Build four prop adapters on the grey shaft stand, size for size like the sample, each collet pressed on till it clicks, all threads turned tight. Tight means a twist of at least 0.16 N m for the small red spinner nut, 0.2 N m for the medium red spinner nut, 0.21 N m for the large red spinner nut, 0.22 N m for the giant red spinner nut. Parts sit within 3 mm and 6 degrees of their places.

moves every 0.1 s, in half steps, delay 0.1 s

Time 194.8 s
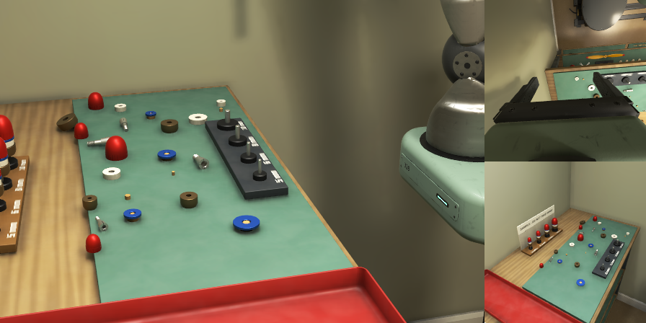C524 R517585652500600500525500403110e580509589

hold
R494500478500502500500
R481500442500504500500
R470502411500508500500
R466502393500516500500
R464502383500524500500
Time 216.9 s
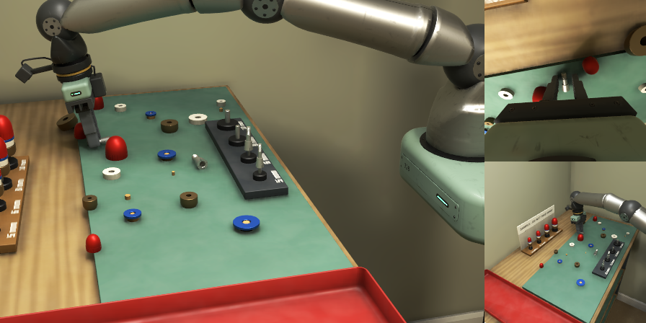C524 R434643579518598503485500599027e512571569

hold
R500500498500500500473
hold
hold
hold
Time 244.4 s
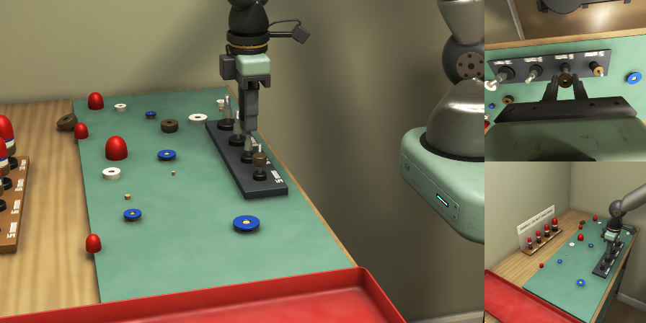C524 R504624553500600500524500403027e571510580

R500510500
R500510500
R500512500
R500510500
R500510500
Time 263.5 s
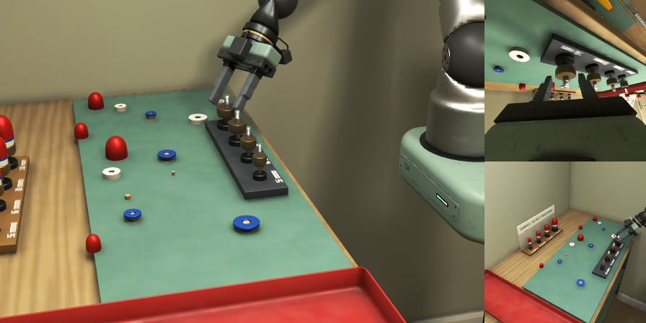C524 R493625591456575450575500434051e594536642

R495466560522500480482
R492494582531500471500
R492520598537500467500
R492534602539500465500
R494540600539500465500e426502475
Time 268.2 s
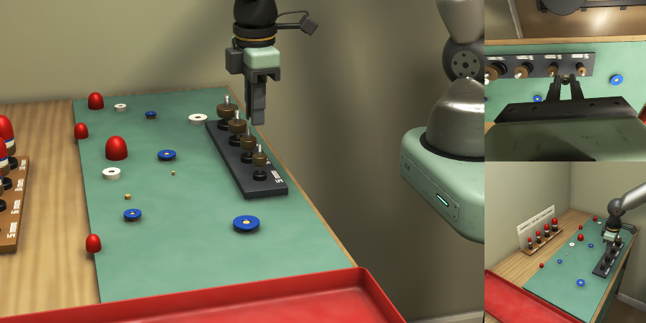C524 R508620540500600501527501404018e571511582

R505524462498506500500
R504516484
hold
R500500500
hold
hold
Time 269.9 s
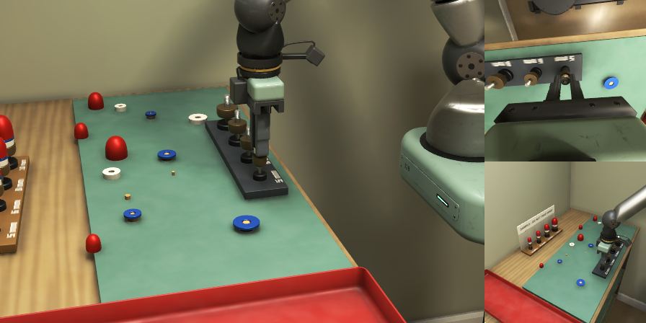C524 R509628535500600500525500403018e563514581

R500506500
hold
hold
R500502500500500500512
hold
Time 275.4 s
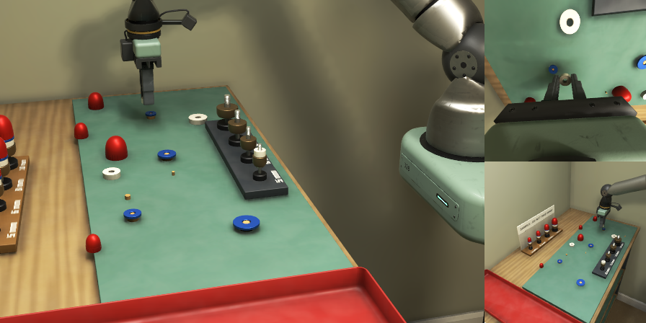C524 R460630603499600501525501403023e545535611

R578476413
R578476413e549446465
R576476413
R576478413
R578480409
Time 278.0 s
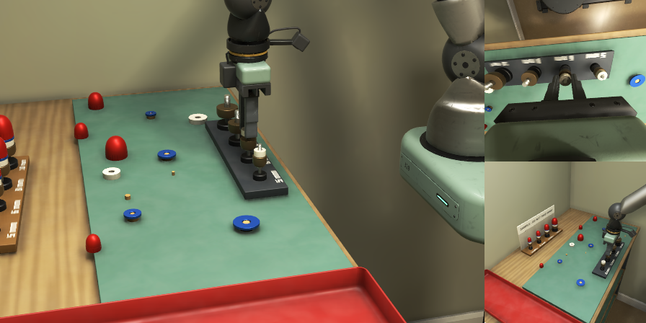C524 R505628553500600500525500403023e567513588

R500508500
hold
R500500500
hold
R500500500500500500512
hold
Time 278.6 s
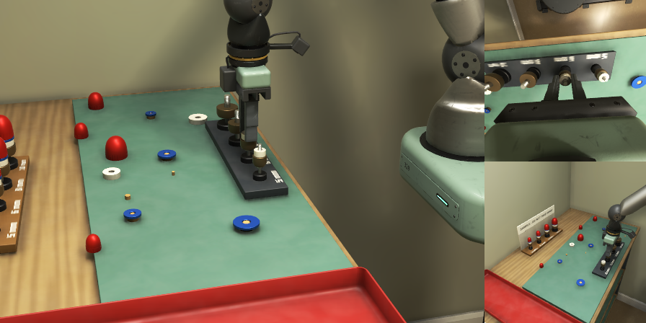C524 R505629553500600500525500403031e566513588

hold
hold
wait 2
R492472500
R476450496500500500509
R436466491
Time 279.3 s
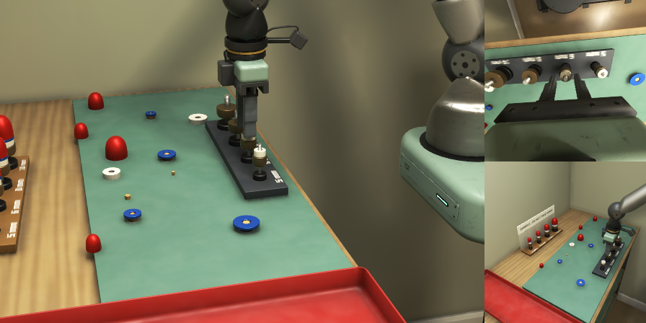C524 R502623553500600500525500403044e568513588

R394498488e412548524
R378518486e394564520
R380524486e398568504
R380528484e402574494
R380534484e408580486
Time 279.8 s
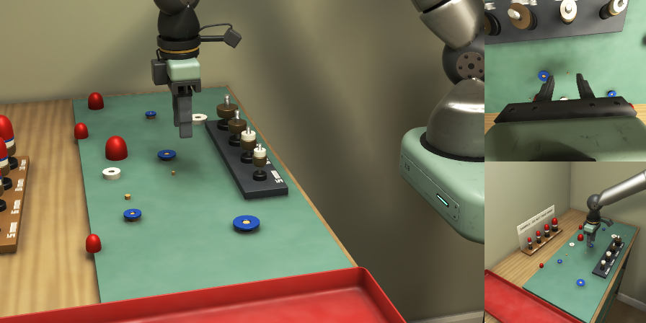C524 R470626549501600500525500403044e541530590

R388538486e416582480
R398540488
R426540491
R458536495
R482520498
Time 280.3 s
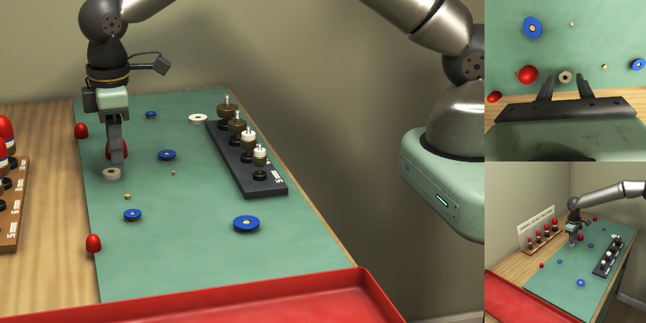C524 R447637546501600500525500403044e523549584

R494508500
hold
hold
R500510500
R500522498
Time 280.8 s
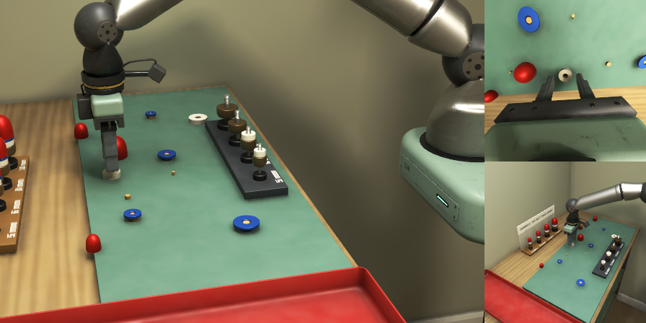C524 R447639546500600500525500403044e523550584

R500524498
R500516500
R500510500
R500508500
hold
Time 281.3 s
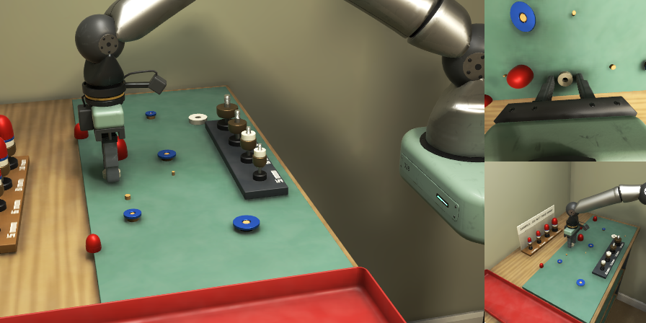C524 R447643546500600500525500403044e522551584

hold
R500500500500500500460
R500500498500500500460
R500500498500500500470
R500500500
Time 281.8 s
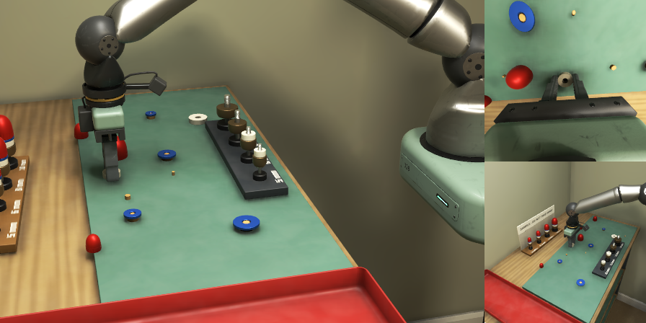C524 R447643546500600500525500403029e522552584

hold
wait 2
R516476508
R536452517
R565444533e555432537
R587448544e573422545
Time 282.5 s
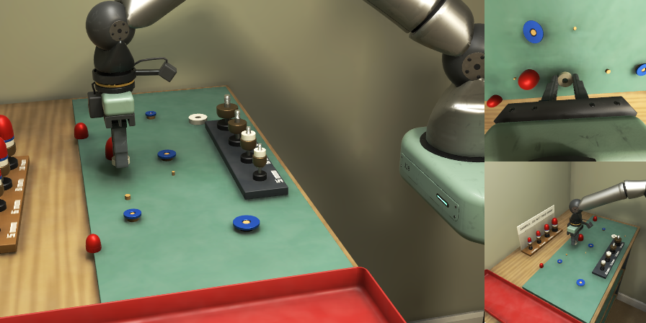C524 R455635549499600500525500403029e529542588

R601450550e587418540
R605456550
R605462552
R605464552
R603470550
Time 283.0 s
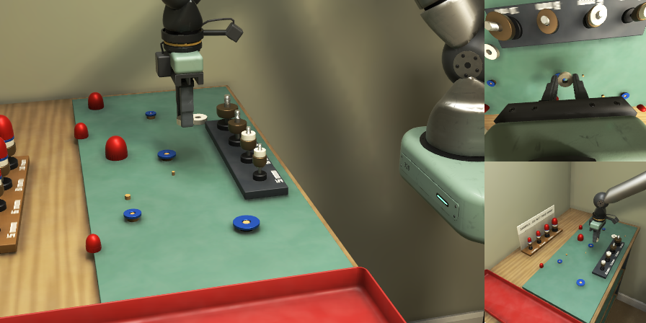C524 R483623564499600500525500403029e556520595

R595480548e596454496
R569496535e564472497
R542512521
R518512510
R506504504
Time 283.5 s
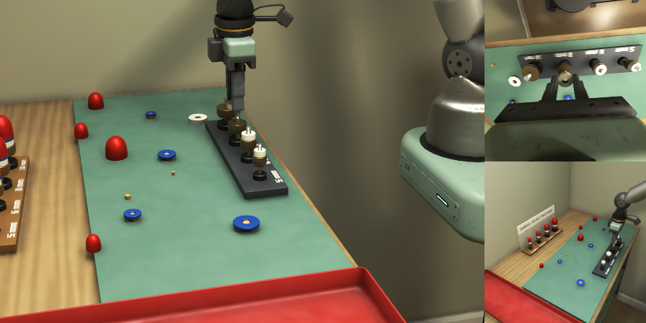C524 R499622572500600500525500403029e571513594

hold
hold
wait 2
R500504500
R500508500
R500510500
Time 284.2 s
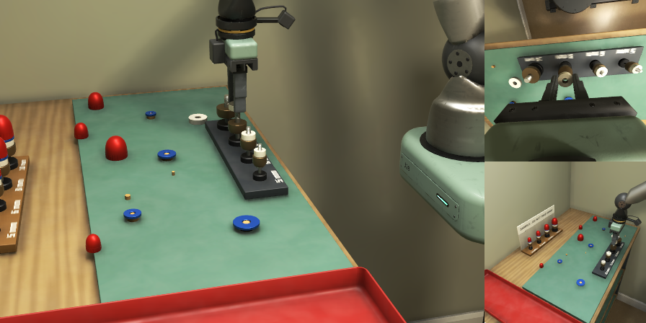C524 R500623572500600500525500403029e570513595

R500510500
R500510500
R500510498
R500512498
R500512500
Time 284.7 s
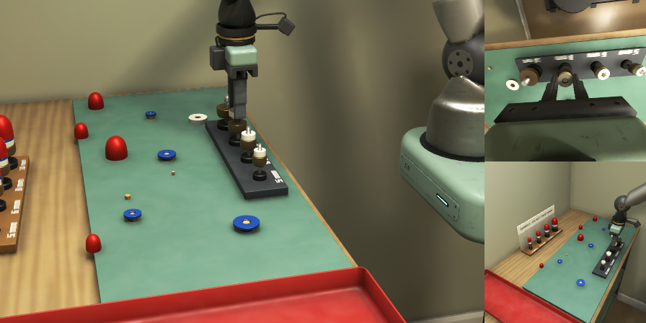C524 R500626572500600500525500403029e569514595

R500510500
R500510500
R500510500
hold
R500502500
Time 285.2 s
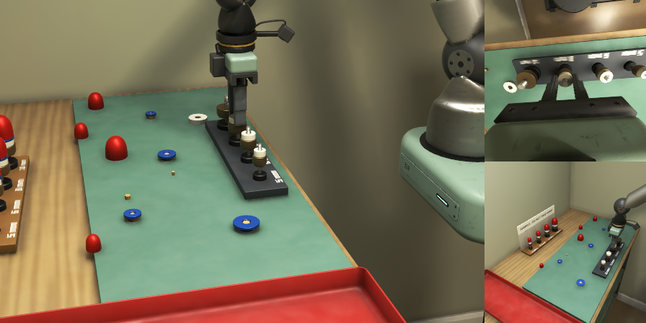C524 R500629572500600500525500403029e567515596

R500500500
hold
R500500500500500500512
hold
hold
hold
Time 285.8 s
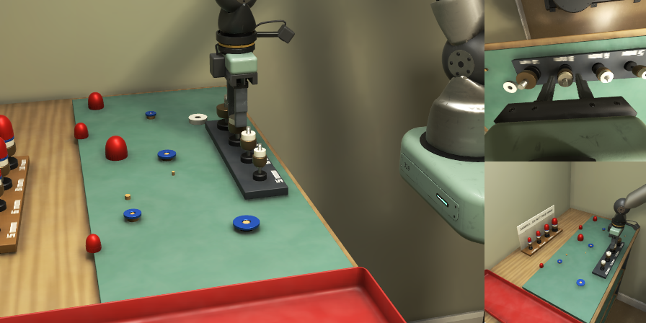C524 R500629572500600500525500403041e567515596

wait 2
R500472500
R496446508500504500510
R481448536500518500500
R461466567500532500500
R454494587500538500500e481518536
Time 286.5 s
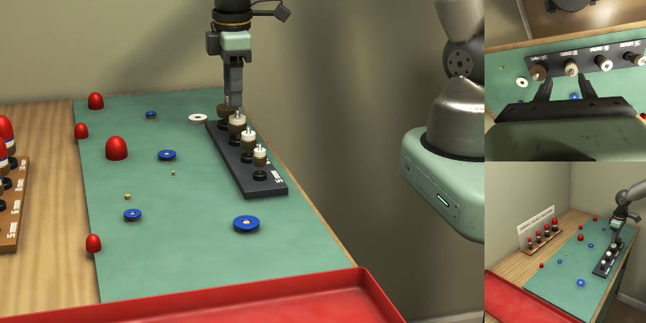C524 R495619580500600500512500401051e571513595

R452518593500542500500e465530549
R450534593500542500500
R454544585500540500500
R461552573500534500500
R467558561500528502500
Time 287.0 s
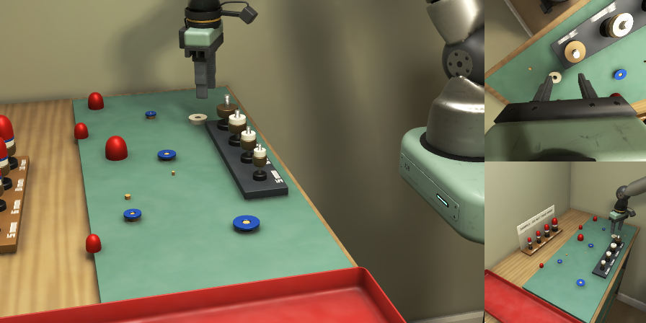C524 R482628604501600499474500404051e559523608

R479554538502518502500
R490542516
R496524504500502500500
hold
hold
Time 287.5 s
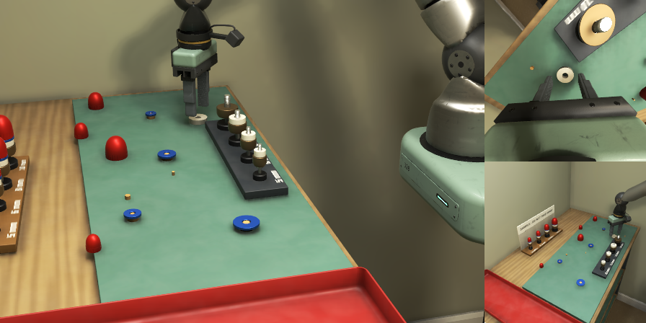C524 R479638609500600499465500406051e554528611

hold
R502512500
R502522500
R502522498
R502516498
R500510500e498506508
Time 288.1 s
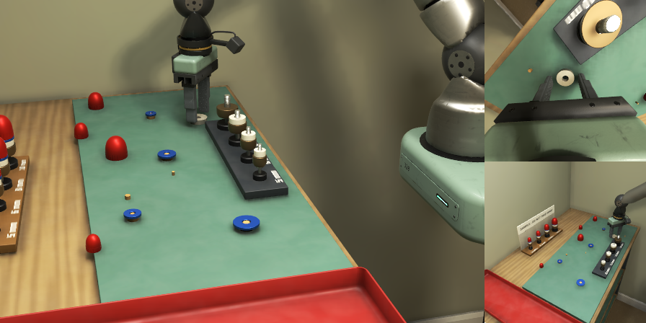C524 R480642609500600500466500406051e552530611

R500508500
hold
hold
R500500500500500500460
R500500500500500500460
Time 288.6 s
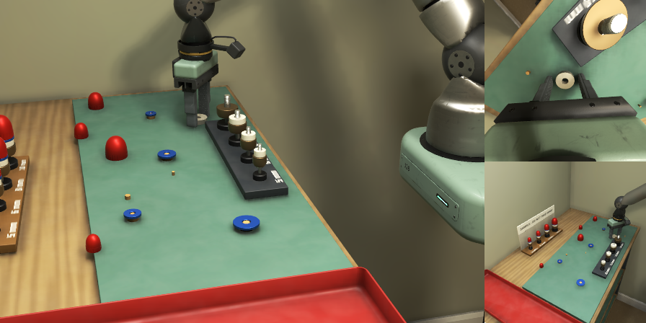C524 R480643609500600500466500406051e552530612

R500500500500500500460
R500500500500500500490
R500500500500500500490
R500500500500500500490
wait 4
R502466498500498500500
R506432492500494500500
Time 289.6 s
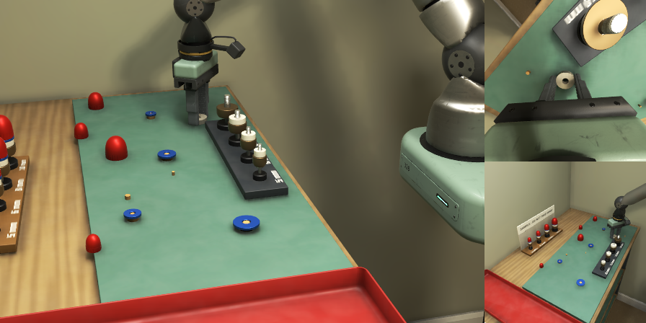C524 R480640609500600500466500406036e553529612

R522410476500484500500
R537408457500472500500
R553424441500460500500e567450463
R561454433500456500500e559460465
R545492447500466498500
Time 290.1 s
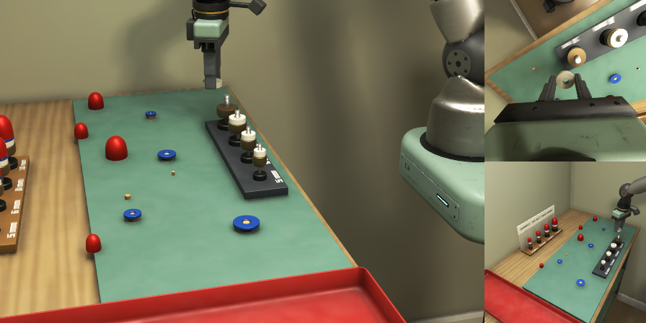C524 R491619596499600500495500400036e570516602

R527518467500478498500
R512518486
R504506496498498500500
hold
hold
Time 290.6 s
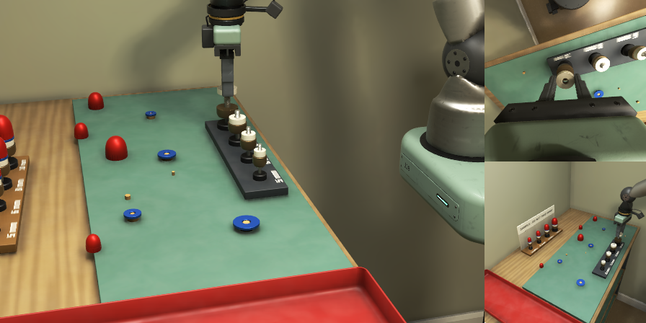C524 R495622592500600500505500400036e571515601

hold
R500502500
R500504500
R500508500
R500510500
R500512500
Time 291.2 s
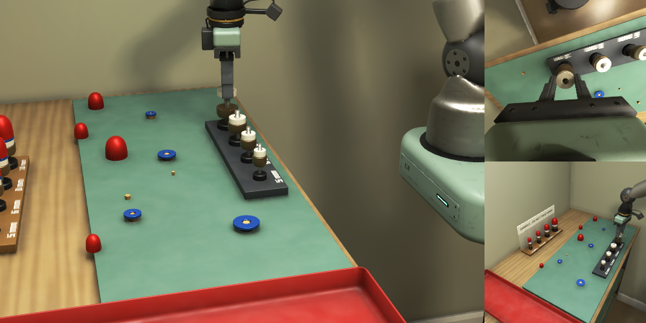C524 R495624592500600500505500400036e570515601

R500512500
R498512500
R500510500
R500510500
R500512500
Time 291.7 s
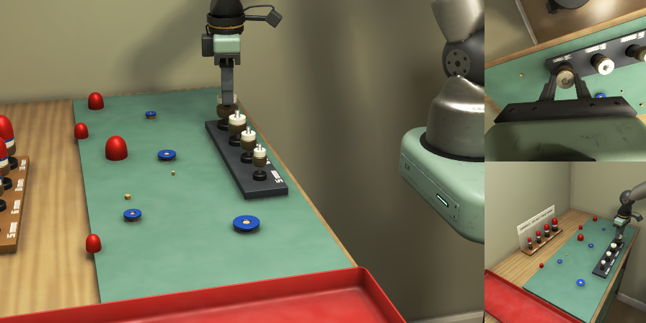C524 R495627592500600500505500400036e568516602

R500512500
R500510500
R500506500
hold
hold
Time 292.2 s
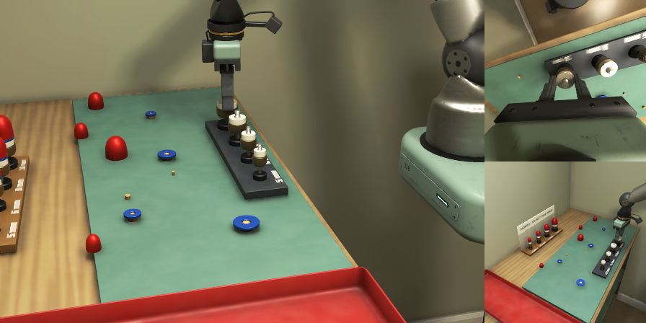C524 R495629592500600500505500400036e567517603

R500500500500500500512
hold
hold
hold
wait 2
R498474500
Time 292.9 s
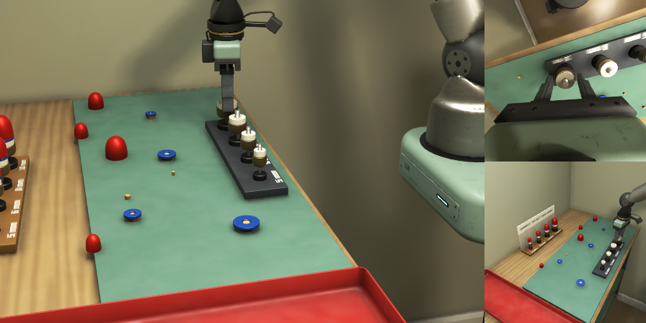C524 R495629592500600500505500400048e567517603

R492450504500500500488
R460458523
R425480545
R409502554e437550547
R409514554e431558547
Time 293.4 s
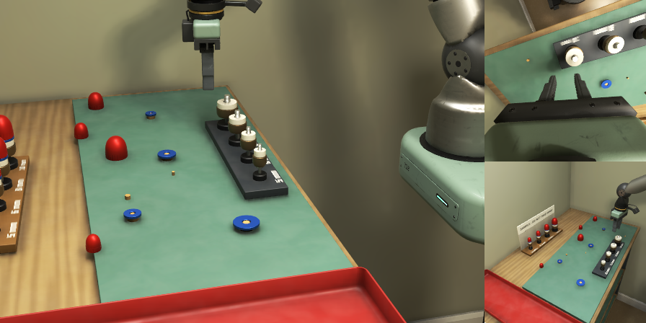C524 R481621600500600499505499400036e561522608

R407526554e429564539
R409534552e429568529
R421542545e434568523
R435548537e444564517
R458548523e460548511
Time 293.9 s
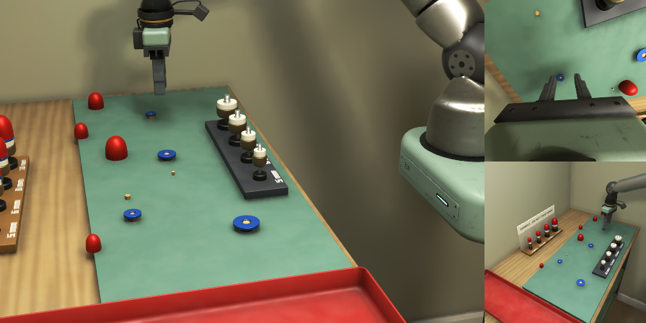C524 R458631613501600499504499400036e542541616

R480542510e478528506
R492524504e492512504
hold
hold
hold
R500512500
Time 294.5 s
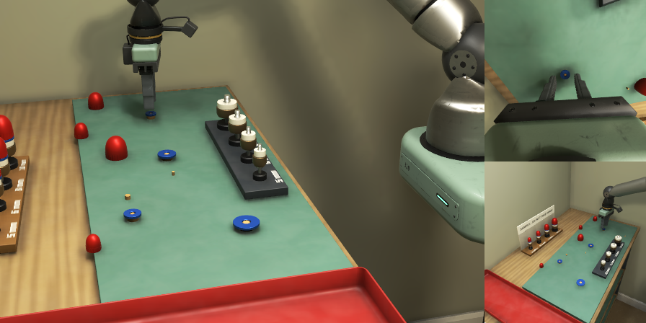C524 R455637615500600500505500400036e539545617

R502522500
R502522500
R500516500
R500512500
R500508500
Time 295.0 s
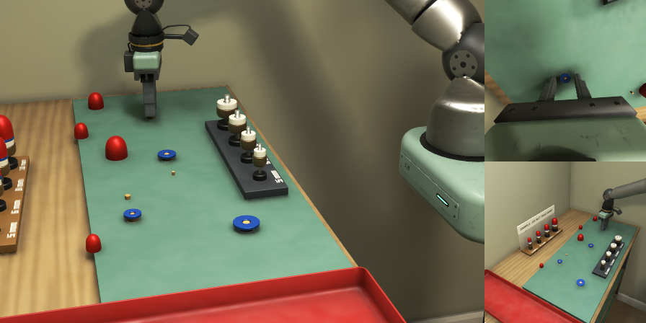C524 R455641615500600500505500400036e538546617

hold
hold
R500500498500500500464
hold
R500500500
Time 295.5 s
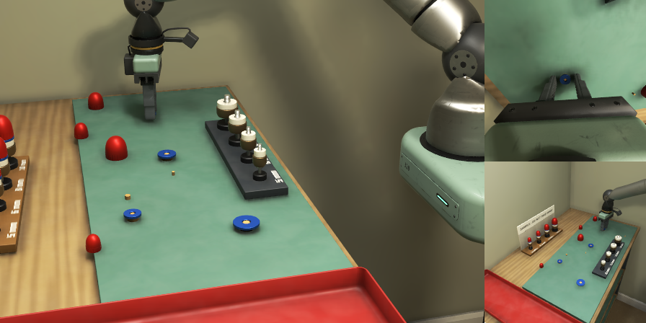C524 R455642615500600500505500400021e538546617

hold
hold
hold
R510480486
R523460466
R541452437
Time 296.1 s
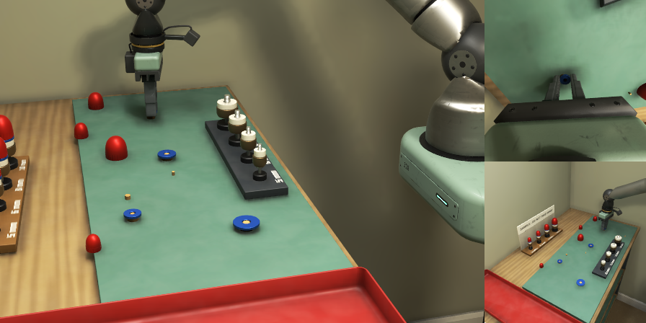C524 R458638611500600500505500400021e541542615

R555458419e541440469
R560462409e543442465
R562466407e541444459
R562470405e541448455
R564472405e541452453
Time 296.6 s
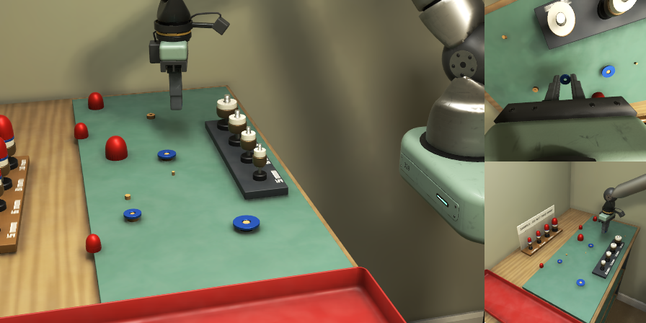C524 R474627586500600500505500400021e552526604

R564472403e539458453
R562474405e539462453
R562478405e537466453
R564480403e537470453
R564482403e535474453
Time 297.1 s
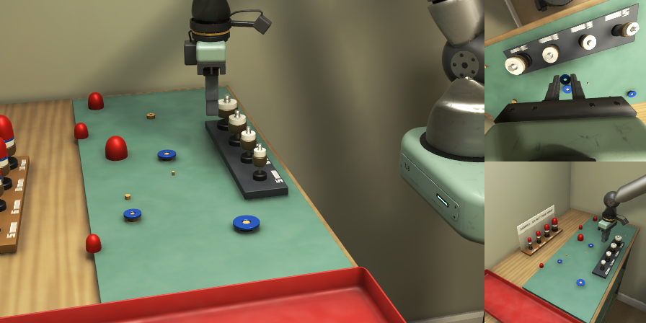C524 R493621559500600500504500400021e564515591

R564488405e531478455
R560496407e523484460
R554504417e513490468
R539518443e498498482
R521528470
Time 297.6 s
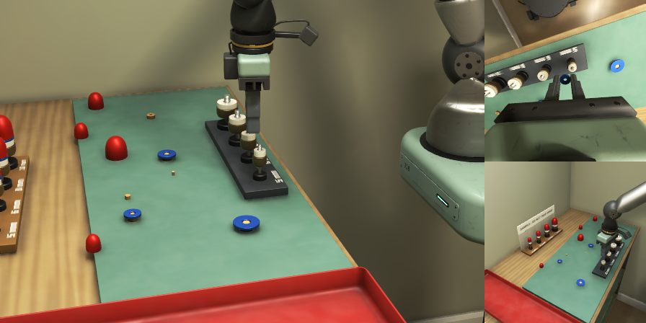C524 R508621537500600500505500400021e569511581

R508520488
R502506496
hold
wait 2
R498502500
R498506500
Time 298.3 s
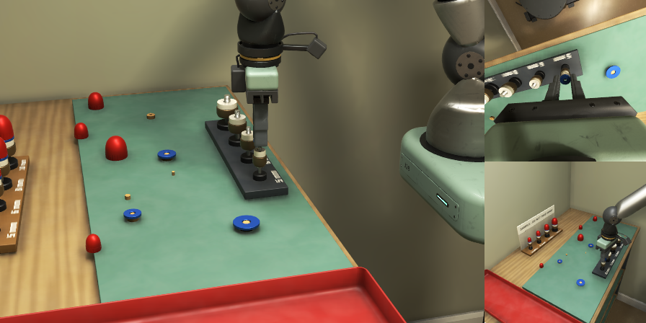C524 R509624535500600500505500400021e567512581

R500510500
R500512500
R500512500
R500510500
R500508500
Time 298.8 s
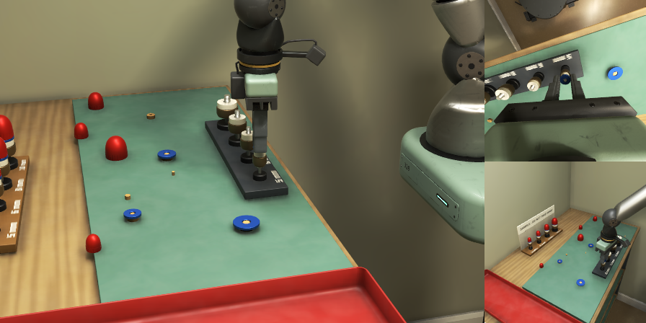C524 R509627535500600500505500400021e565513581

hold
hold
R500500500500500500512
hold
hold
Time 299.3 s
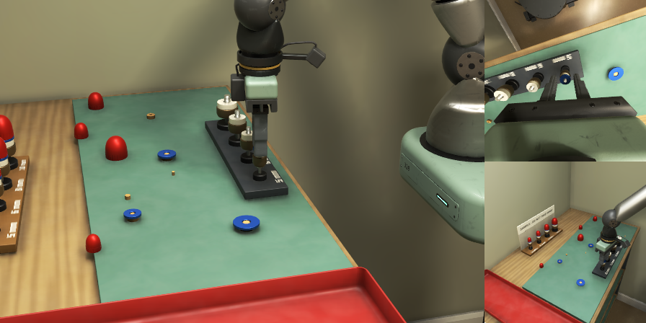C524 R509627535500600500505500400033e564513581

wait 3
R488480494
R472462485500500500508
R441476467
R413500452
R399516444e400560486
